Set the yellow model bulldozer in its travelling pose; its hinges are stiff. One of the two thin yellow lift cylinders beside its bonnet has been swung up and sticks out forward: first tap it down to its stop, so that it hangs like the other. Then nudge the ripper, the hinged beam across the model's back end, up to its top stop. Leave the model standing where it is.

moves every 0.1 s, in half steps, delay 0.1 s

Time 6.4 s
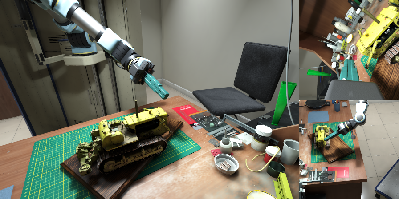C526 R512548355556542429446584507000e410462399

R501498501
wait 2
R499500501
R493514504
R489530503501498501500
R497540492
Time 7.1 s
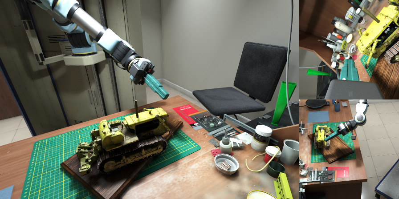C526 R512551356556542429446584507000e410464398

R507540482
R506534486
R497524492
R493520496
R491520497
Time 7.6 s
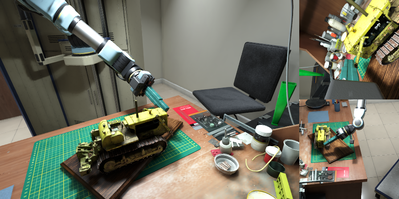C526 R512560352557543430445583507000e410471395

R491516497
R491512497
R493508499
R494506500
hold
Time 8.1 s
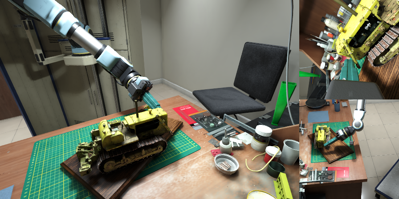C526 R510563351557543429445584507000e409474394

hold
hold
hold
R504494510
R503488520
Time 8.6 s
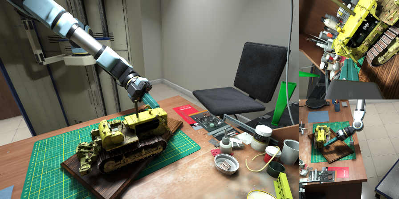C526 R510564351557543430445583507000e409474394

R492478540500498497500e490486504
R472476554499498499540e475480506
R440482542496500499540
R410494518493500496540
R392504495491498494540
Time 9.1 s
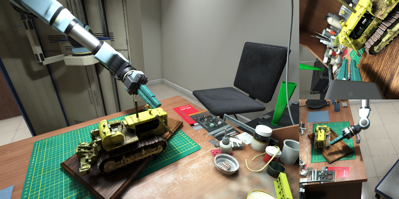C526 R501560361558541429446584505014e400470395

R392510481490496496540
R396514468489496494540
R399514460487498493536e390538510
R402514454487498493500
R403512453489498494500
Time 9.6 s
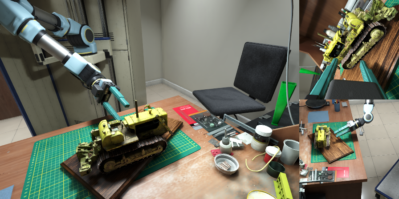C526 R473563354561530427451587495059e372478398

R413512454491498494500
R425510460491498494500
R445506468493498496500
R463502478494498497500
R483502489
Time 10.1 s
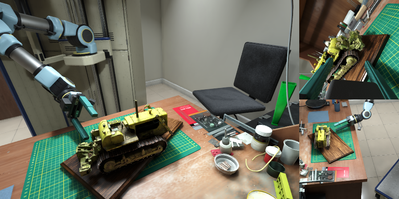C526 R455565344564522426455588488072e357483403

hold
R500498500
hold
R503498497
R522500477
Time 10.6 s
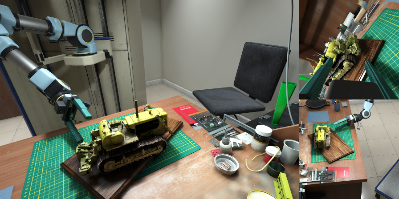C526 R452566342564521426455588486072e355484404

R541500456
R539500457499502499500
R525498471499502501500
R514500489493500513500
R507498499488500524500
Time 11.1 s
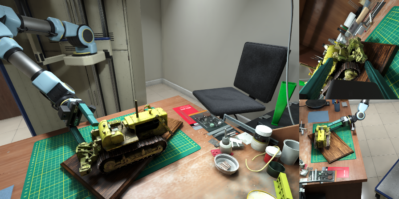C526 R460566334563521425452587485072e363485399

R504496501488500527500
R501492501489500526500
R500490500490500521500
R499494501492500520500
R499494501492500520500
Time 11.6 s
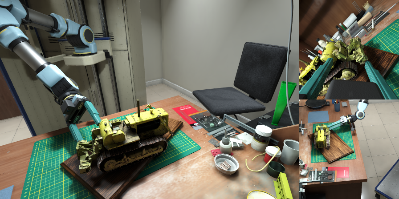C526 R461565334558527423437574478073e372477398

R501494501492500517500
R501496501494500514500
R501496501494500511500
R501498501496500510500
hold
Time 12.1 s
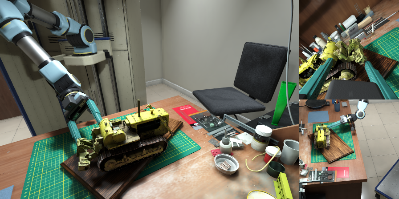C526 R460564334554529421428565474073e378471398

hold
hold
hold
hold
hold
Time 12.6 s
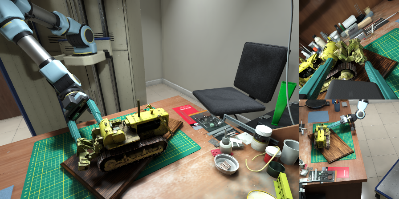C526 R460564334554529421428565474073e378471398

hold
hold
hold
R501504501504498490507
R501508504510496482500
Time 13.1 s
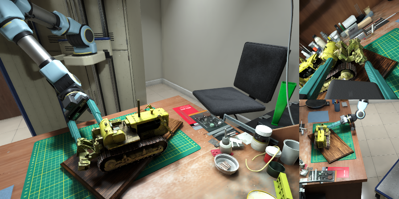C526 R461565334556529422430567475075e377472398

R493502510508498486500
R485492524503498494500
R474490547503494506500
R465488567506488514500
R464486577506484517500e473440538
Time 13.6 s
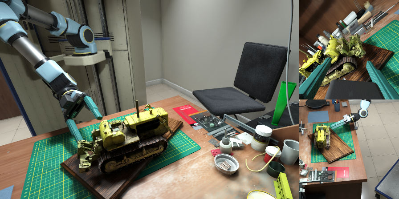C526 R456564344560532427433570475080e370468403

R465490572506486517500e476446538
R478494545504492510500
hold
hold
hold
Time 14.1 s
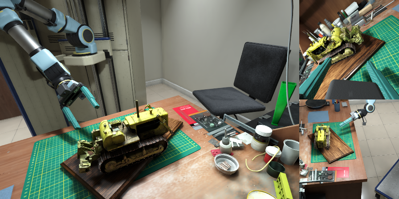C526 R451563353562539432429565473080e366461408

R501498501
hold
hold
hold
hold
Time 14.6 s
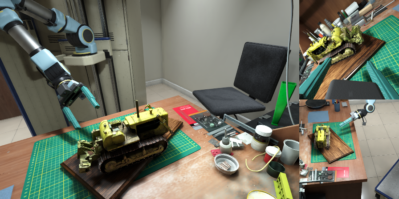C526 R451562354562539432429565473080e366461408

hold
hold
hold
hold
hold
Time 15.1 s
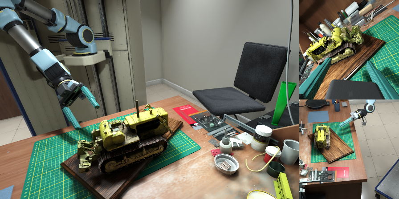C526 R451562354562539432429565473080e366461408

done
